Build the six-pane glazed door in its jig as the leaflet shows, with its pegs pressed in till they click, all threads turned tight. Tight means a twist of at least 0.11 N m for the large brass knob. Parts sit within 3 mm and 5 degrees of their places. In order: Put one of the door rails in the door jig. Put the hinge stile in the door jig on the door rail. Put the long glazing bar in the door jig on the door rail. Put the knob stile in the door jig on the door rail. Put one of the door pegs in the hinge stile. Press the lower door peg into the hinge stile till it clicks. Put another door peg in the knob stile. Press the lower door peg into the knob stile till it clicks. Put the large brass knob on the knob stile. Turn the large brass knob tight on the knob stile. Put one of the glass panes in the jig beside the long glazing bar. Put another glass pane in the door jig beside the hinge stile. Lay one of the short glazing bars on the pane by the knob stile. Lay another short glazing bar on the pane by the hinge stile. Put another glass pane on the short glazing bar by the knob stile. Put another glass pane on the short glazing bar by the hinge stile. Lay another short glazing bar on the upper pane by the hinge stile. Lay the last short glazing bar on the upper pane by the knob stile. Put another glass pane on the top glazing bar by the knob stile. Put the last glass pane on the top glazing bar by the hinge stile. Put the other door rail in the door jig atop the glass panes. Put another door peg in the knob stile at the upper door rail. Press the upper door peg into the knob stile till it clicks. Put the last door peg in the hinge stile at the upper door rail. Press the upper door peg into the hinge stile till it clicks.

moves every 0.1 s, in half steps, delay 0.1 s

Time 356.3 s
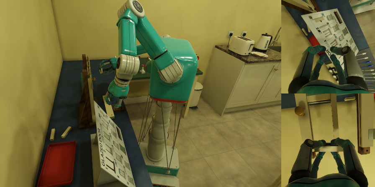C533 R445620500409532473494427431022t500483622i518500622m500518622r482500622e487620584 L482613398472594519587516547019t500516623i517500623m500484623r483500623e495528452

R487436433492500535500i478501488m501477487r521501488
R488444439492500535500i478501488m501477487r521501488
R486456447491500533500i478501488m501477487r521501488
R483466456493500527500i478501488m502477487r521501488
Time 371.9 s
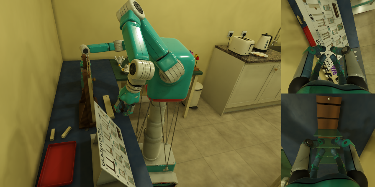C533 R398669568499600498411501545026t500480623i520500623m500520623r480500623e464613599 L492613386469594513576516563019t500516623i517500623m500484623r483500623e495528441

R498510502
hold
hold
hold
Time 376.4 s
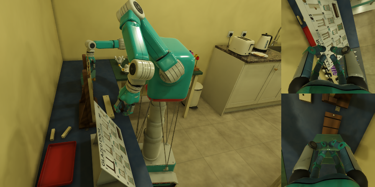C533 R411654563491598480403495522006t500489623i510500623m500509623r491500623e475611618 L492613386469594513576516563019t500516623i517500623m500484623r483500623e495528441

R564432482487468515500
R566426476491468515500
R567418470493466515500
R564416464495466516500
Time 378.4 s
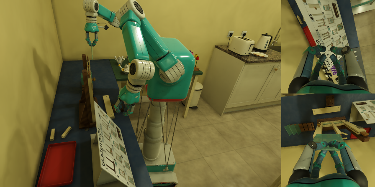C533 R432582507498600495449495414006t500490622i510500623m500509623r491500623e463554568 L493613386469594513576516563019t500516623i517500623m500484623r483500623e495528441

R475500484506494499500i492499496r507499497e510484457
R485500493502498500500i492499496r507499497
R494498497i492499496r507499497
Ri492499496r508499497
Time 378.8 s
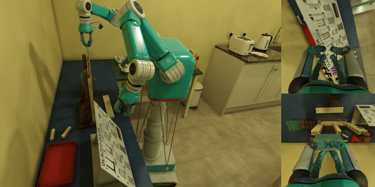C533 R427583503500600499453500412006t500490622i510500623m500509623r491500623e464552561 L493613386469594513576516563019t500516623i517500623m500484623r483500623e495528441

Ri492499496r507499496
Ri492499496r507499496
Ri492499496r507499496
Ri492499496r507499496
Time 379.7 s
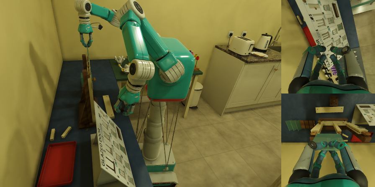C533 R427584503499600499453499412006t500490622i510500623m500509623r491500623e464553562 L493613386469594513576516563019t500516623i517500623m500484623r483500623e495528441

R498530498500498502500i492499496r508498496
R500528500i492498496m500493496r507498496
R502522500i492498496r507498496
R502512500i492498496r507498496
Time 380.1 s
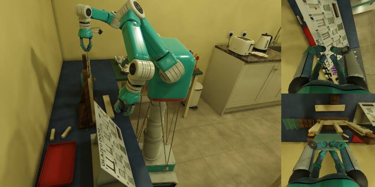C533 R426591503498600499454498411006t500490622i510500623m500509623r492500623e462556564 L492613386469594513576516563019t500516623i517500623m500484623r483500623e495528441

Ri492498496r507498496
Ri492498496r507498496
Ri492498496r507498496
Ri492498496r507498497
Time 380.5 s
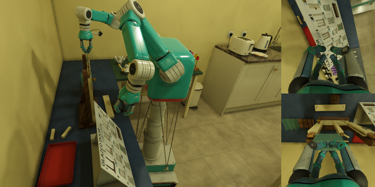C533 R426592503498600499454498411006t500490622i510500623m500509623r491500623e462557564 L493613386469594513576516563019t500516623i517500623m500484623r483500623e495528441

Ri492498496r507498497
Ri492498496r507498497
Ri492498496r508498496
R504498500i492498496r508498496
R504500500i492498496r508498496
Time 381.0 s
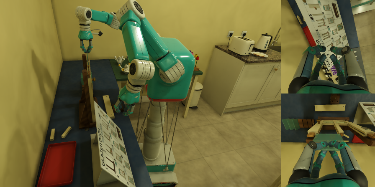C533 R426592503498600499454498411006t500490622i510500623m500509623r491500623e462557564 L493613386469594513576516563019t500516623i517500623m500484623r483500623e495528441

R504502500500502500500i492498496r507498496
R502504500i492498496r507498496
R502506500i492498496r507498496
R502504500i492498496r507498496
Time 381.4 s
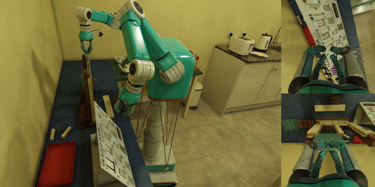C533 R426593503498600499453498412006t500490622i510500623m500509623r491500623e462557564 L493613386469594513576516563019t500516623i517500623m500484623r483500623e495528441

Ri492498496r507498497
Ri492498496r507498497
Ri492498496r507498497
R502498500i492498496r508498496
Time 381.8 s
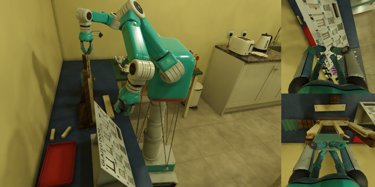C533 R426594503498600499453498412006t500490622i510500623m500509623r491500623e461558564 L493613386469594513576516563019t500516623i517500623m500484623r483500623e495528441

R502512502i492498496r508498496
R502528502i492498496r508498496
R502548500i492498496r507498496e493518511
R500562500i492498496r507498496
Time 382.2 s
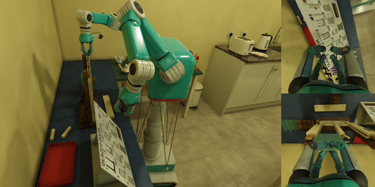C533 R426599503498600499453498412006t500490622i510500623m500509623r491500623e460560566 L493613386469594513576516563019t500516623i517500623m500484623r483500623e495528441

R500570500i492498496r507498496
R502572500498500504500i492498496r507498496
R502574500497500506500i492498496r507498496
R502572500497500508500i492498496r507498497
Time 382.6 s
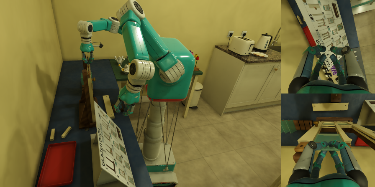C533 R426613503497600499453498412006t500490622i510500623m500509623r491500623e458566568 L492613386469594513576516563019t500516623i517500623m500484623r483500623e495528441

R502572500497498506500i492498496r507498497e493532513
R502570502497500506500i492498496r507498497e493530509
R502568502i492498496r508498496e493532505
R502562500500500502500i492498496r508498496e496532504
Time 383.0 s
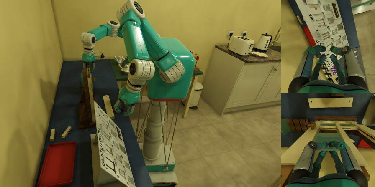C533 R425631503492600498453494412006t500490622i510500623m500509623r491500623e456575571 L493613386469594513576516563019t500516623i517500623m500484623r483500623e495528441

R504548500i492498496r508498496
R504532500i492498496r508498496
R502522500i492498496r508498496
R502516500i492498496r508498496
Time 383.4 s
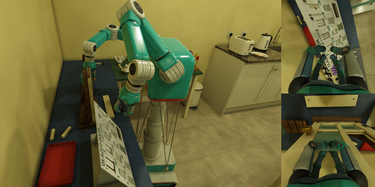C533 R425641503491600498454494412006t500490622i510500623m500509623r491500623e456580571 L493613386469594513576516563019t500516623i517500623m500484623r483500623e495528441

R502508500i492498496r508498496
Ri492498496r508498496
Ri492498496r508498496
Ri492498496r508498496
Rt500503498i494499497m500494497r506499497
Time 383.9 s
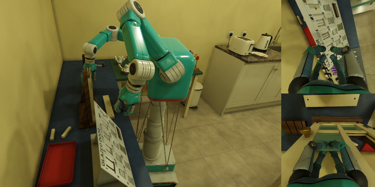C533 R425643503491600498454494412007t500489622i510500623m500509623r491500623e456581571 L493613386469594513576516563019t500516623i517500623m500484623r483500623e495528441

Rt500501499i498500499m500498499r502500499
Rt500499500i501500500m500501500r499500500
Rt500498500i502500500m500502500r498500500
Rt500497500i503500500m500503500r497500500
Rt500496500i504500500m500504500r496500500
Rt500496500i504500500m500504500r496500500
Rt500499500i504500500m500505500r495500500
R502494500t500499500
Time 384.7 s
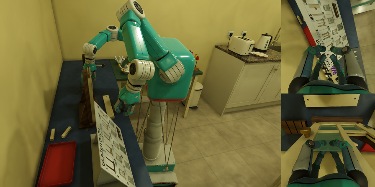C533 R425643503491600498453494412016t500484622i515500623m500514623r487500623e456581571 L493613386469594513576516563019t500516623i517500623m500484623r483500623e495528441

R504482500t500500501
R506466501t500499501
R514460503
R527460509
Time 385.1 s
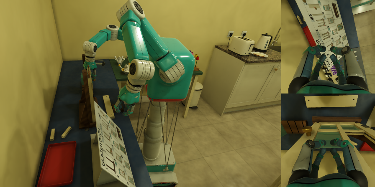C533 R427638503491600498454494412020t500484623i517500623m500517623r484500623e456578572 L493613386469594513576516563019t500516623i517500623m500484623r483500623e495528441

R545460514
R557460517
R551468515e508472525
R535478509
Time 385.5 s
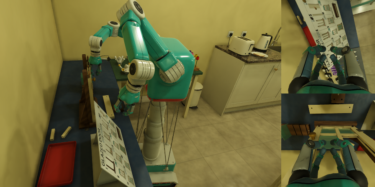C533 R437630506491600498454494412020t500484623i517500623m500517623r484500623e457572578 L493613386469594513576516563019t500516623i517500623m500484623r483500623e495528441

R520488506
hold
R502496500
hold
hold
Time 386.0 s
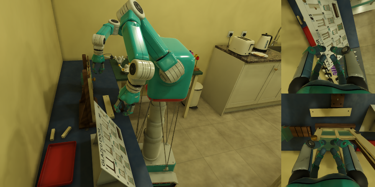C533 R439629507491600498454494412020t500484623i517500623m500517623r484500623e458571579 L493613386469594513576516563019t500516623i517500623m500484623r483500623e495528441

R502496500500506502500t500497500i503500500m500503500r497500500
R504496504500512502500
R505502514500520504500t500497500r497500500
R508510527497528506500
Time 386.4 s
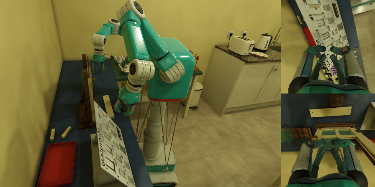C533 R439629508490599498448493415024t500481623i519500623m500519623r482500623e458571579 L493613386469594513576516563019t500516623i517500623m500484623r483500623e495528441

R510520545497532506500
R510528561498536504500
R507534573498538504500
R504538583498538504500e519510572
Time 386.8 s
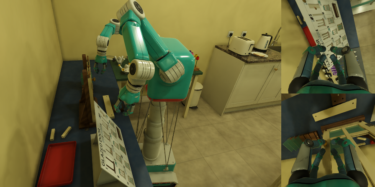C533 R441634518486599500429490430026t500480623i520500623m500520623r480500623e459571587 L493613386469594513576516563019t500516623i517500623m500484623r483500623e495528441

R498540590496536504500e525510575
R492540592496536504500
R481540595496538502500
R471538594496538502500
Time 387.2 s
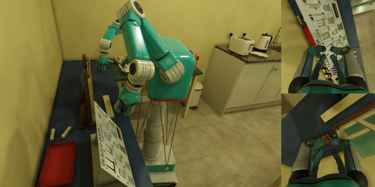C533 R438645540483599501411485456026t500480623i520500623m500520623r480500623e466575607 L493613386469594513576516563019t500516623i517500623m500484623r483500623e495528441

R459536593496536500500
R450534588494536499500
R440530581494536499500
R431528576494538497500
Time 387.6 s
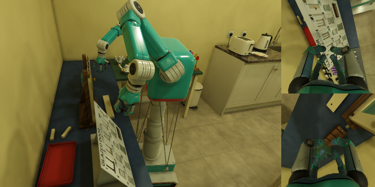C533 R428653559484599501403485483026t500480623i520500623m500520623r480500623e472580618 L493613386469594513576516563019t500516623i517500623m500484623r483500623e495528441

R425526567494538495500e500514502
R422524559494536495500
R419524553494536495500
R420526545495536493500
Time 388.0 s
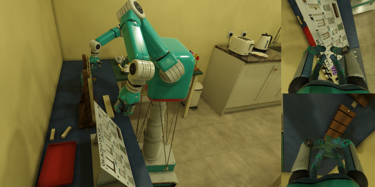C533 R411659573489599500401489511026t500480623i520500623m500520623r480500623e470585616 L493613386469594513576516563019t500516623i517500623m500484623r483500623e495528441

R426526537495536491500
R433530530495534489500
R450532521497532490500
R466532515497530492500
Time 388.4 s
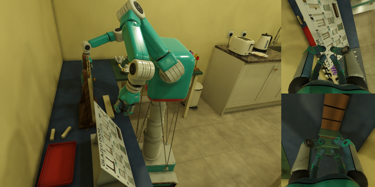C533 R396666579497600498407498536026t500480623i520500623m500520623r480500623e464594605 L492613386469594513576516563019t500516623i517500623m500484623r483500623e495528441

R483526508499522494500
R494516503498514496500
R500508502500508498500
hold
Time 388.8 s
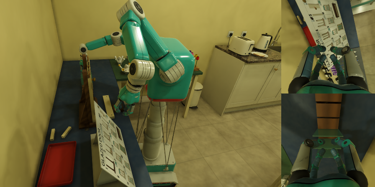C533 R394670580501600497412502547026t500480623i520500623m500520623r480500623e461598599 L493613386469594513576516563019t500516623i517500623m500484623r483500623e495528441

hold
R500496500
hold
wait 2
R505508490
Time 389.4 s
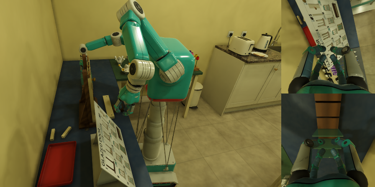C533 R394670580500600497412502547026t500480623i520500623m500520623r480500623e461598599 L493613386469594513576516563019t500516623i517500623m500484623r483500623e495528441

R508520483
R510532481
R507536487
R505536492
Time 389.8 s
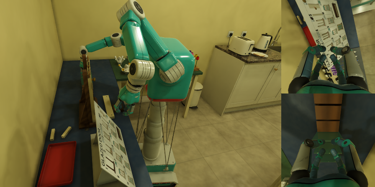C533 R395676577500600497412502547026t500480623i520500623m500520623r480500623e461602597 L493613386469594513576516563019t500516623i517500623m500484623r483500623e495528441

R502528496500498500500
R502514500
R502502500500500500500
hold
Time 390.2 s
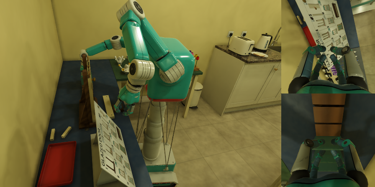C533 R395681576501600497412502547026t500480623i520500623m500520623r480500623e461605596 L492613386469594513576516563019t500516623i517500623m500484623r483500623e495528441

Rt500504500i496500500m500496500r504500500
Rt500505500i495500500m500495500r505500500
R502498500t500505500m500495500r505500500
Rt500505500i495500500m500495500r506500500
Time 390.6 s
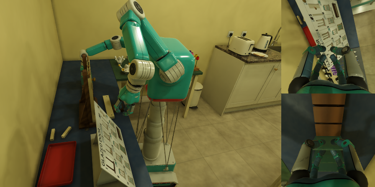C533 R395681576501600497412502547019t500484623i517500623m500517623r483500623e461605596 L493613386469594513576516563019t500516623i517500623m500484623r483500623e495528441

Rt500505500i495500500m500495500r505500500
Rt500505500i495500500m500495500r506500500
Rt500505500i495500500m500494500r506500500
Ri495500500m500494500r506500500
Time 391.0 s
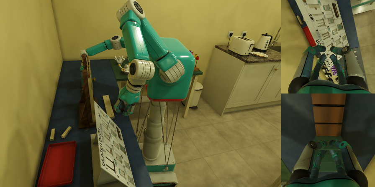C533 R395681576501600497412502547010t500489623i512500623m500512624r488500624e461605596 L493613386469594513576516563019t500516623i517500623m500484623r483500623e495528441

Rt500500499i494500499m500499499r501500499
Rt500504498i495500498m500494497r506500497
Rt500507496i491500495m500490494r511500494
Rr511500494
R502494500i492500495
